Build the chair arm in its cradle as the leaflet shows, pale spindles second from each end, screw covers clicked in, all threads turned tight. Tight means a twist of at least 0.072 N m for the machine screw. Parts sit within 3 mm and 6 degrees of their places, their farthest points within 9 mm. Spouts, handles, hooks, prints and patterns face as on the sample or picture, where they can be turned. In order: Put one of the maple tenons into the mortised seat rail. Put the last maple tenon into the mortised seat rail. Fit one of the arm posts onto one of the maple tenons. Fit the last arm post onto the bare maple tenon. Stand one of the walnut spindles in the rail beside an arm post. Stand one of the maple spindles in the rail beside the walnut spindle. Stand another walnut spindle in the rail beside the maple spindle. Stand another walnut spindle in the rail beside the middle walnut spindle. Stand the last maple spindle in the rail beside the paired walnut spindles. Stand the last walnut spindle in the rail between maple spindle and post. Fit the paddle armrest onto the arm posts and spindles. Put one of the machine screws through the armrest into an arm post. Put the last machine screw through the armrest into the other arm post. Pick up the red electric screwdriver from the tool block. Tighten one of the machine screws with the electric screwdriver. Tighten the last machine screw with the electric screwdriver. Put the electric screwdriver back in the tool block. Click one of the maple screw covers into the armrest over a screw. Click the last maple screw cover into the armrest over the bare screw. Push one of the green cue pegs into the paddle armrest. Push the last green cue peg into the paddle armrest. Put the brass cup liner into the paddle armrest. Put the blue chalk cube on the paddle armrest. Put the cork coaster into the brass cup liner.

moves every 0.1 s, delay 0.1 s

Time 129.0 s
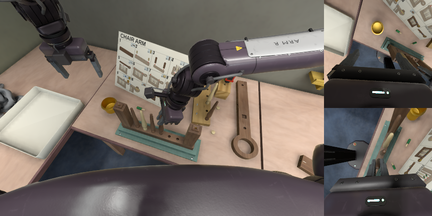C559 R498618307464593494483500599012e595534304 L430590339500600500600500505110e395507274

hold
R500510499
R500515498
R501517498e496507503
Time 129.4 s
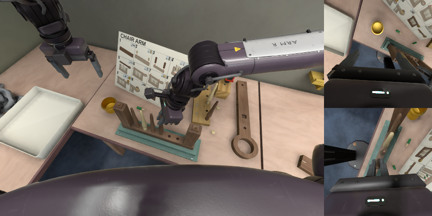C559 R498620308465593494483500599012e594535305 L430590339500600500600500505110e396507274

R501516498e499505502
R502514498
hold
R501511499
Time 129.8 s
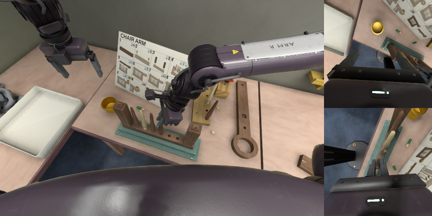C559 R498621308464593494483500599012e594535306 L430589339500600500600500505110e395507275

R501508499
R501507499
hold
hold
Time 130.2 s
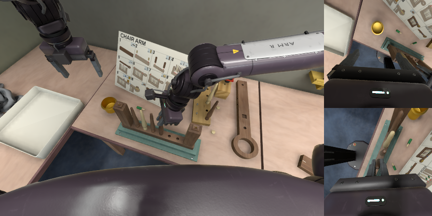C559 R498621308464593493483500599012e594535305 L430589339500600500600500505110e396507274

R502503498
R502499498
R501498498
hold
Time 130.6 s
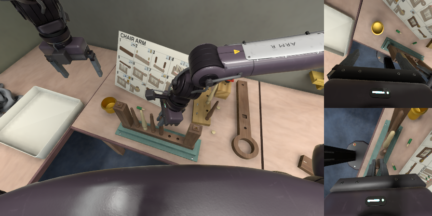C559 R498621307464593494483500599012e595535304 L431589339500600500600500505110e396507273

hold
R502498498500500500523
hold
hold
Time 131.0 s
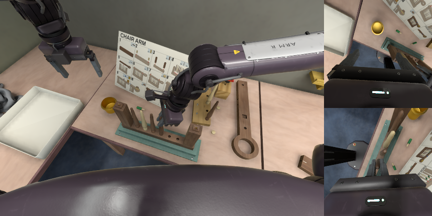C559 R498621307464593494484500599012e595535304 L431589338500600500600500505110e396507273

hold
hold
hold
R502499500
R510490501
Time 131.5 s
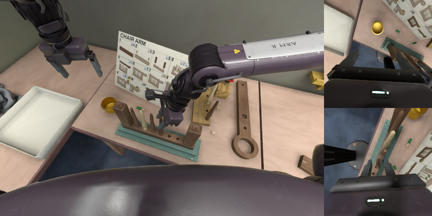C559 R498620307464593493483500599035e595534304 L430589339500600500600500505110e396507273

R519481503
R530477510500503500500
R537477518500506500500
R540481525500507500500e528494474
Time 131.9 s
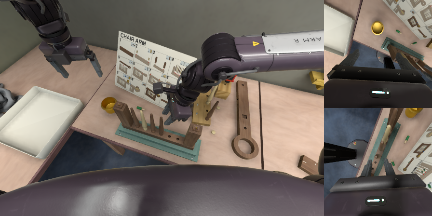C559 R506614310464593494485500599035e603532298 L431589338500600500600500505110e396507273

R541488530500509500500
R541495532500510499500
R542499532500510499500
R542500532500510500500
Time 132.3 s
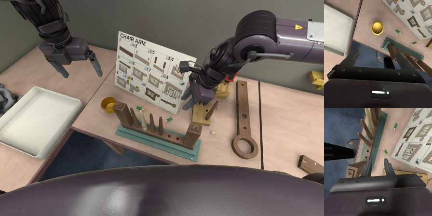C559 R524608323464593499498500600035e614532287 L430589339500600500600500505110e395507274

R542500531500511500500
R542500531501511499500e506501491
R541500531501510499500e504500494
R540505531500510499500e502502498
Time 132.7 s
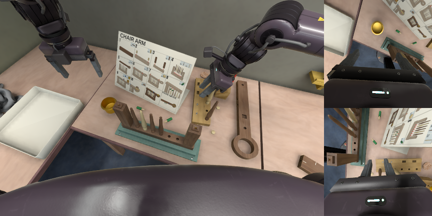C559 R542608338464593505515500599035e619534280 L430589339500600500600500505110e395507273

R539513530500510500500e500504501
R536521528501509500500
R532527524501508499500
R525526518500506499500
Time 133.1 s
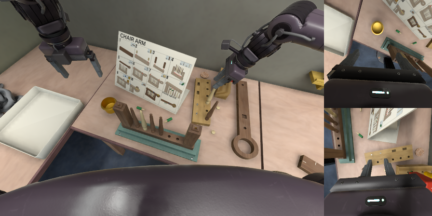C559 R560614351465593510529500596035e620536279 L430589339500600500600500505110e395507273

R516520512500504500500
R507510505
R501502500501501499500
hold
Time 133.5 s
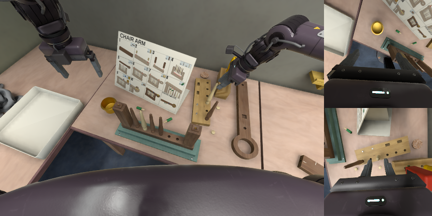C559 R568623358466593512535501594035e619539281 L430589338500600500600500505110e395507273

hold
hold
hold
hold
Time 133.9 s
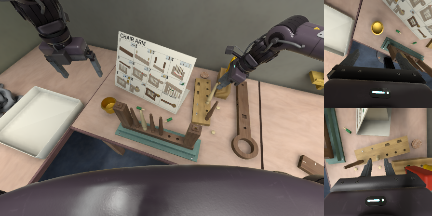C559 R568623358467593513535500594035e619539281 L430589338500600500600500505110e395507273

R499499499
hold
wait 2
R495510500
R492520502
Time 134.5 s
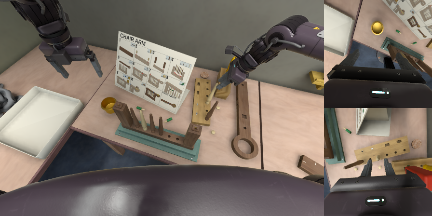C559 R567623358467593513535500594035e619539281 L430589338500600500600500505110e395507273

R491522502
R492518502500500501500
R496510500
hold
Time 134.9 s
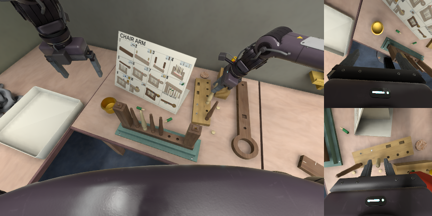C559 R564632359466593512535500594035e617542285 L430589338500600500600500505110e395507273

R500499498
hold
R499499499500500500465
hold
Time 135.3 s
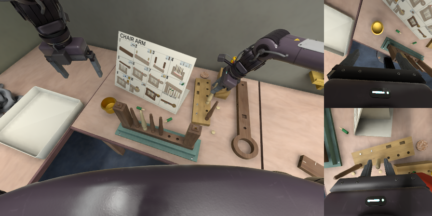C559 R564633359466593513535500594035e617542285 L430589338500600500600500505110e395507273

hold
hold
hold
hold
hold
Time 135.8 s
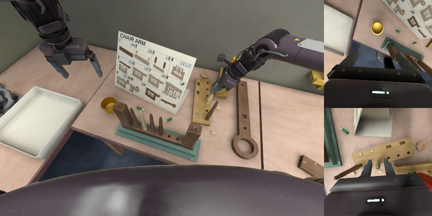C559 R564633359466593512535500594035e617542285 L430589338500600500600500505110e395507273

hold
hold
hold
R500497499
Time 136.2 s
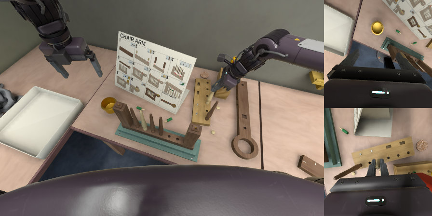C559 R564633359466593512535500594012e617542285 L430589338500600500600500505110e395507273

R500487499
R498476497500499499500e499490500
R492466491500495499500e500485498
R483461483500491500500e500485497
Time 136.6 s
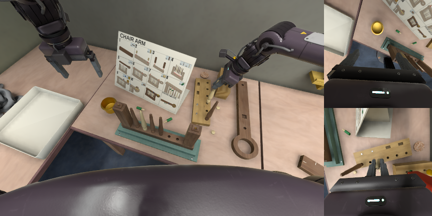C559 R563626358467593512534500594012e617540284 L430589338500600500600500505110e395507273

R474465475500487500500e499487498
R467472468500485500500
R463479464499485500500
R462484462499485500500
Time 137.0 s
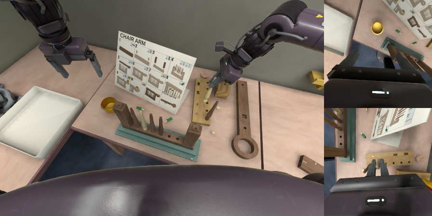C559 R551611347465593506515499599012e618534282 L430589338500600500600500505110e395507273

R461487461500486501500
R461488461500487501500
R462489461500487500500e490490510
R462491461500487500500e486489513
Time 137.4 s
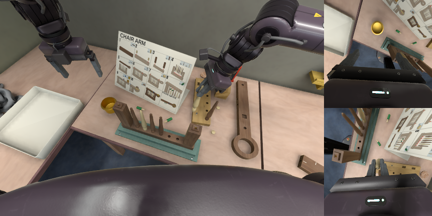C559 R534606330464593498494500600012e617532283 L430589339500600500600500505110e395507273

R461493461499487500500e485491516
R461495462499487501500e482493518
R462501462500486501500
R465508464500485500500
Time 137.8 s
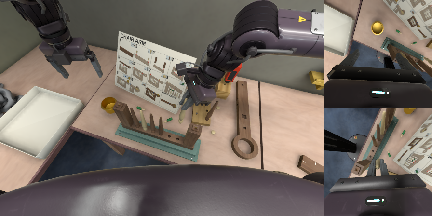C559 R517604313466593490474500596012e611528289 L430590339500600500600500505110e395507274

R475515474500488500500
R486518485500493501500
R495512493500497501500
hold
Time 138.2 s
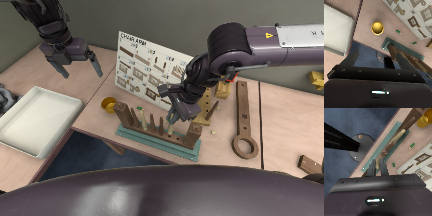C559 R508610303467593485459500591012e603529297 L431590339500600500600500505110e396507273

hold
hold
hold
hold
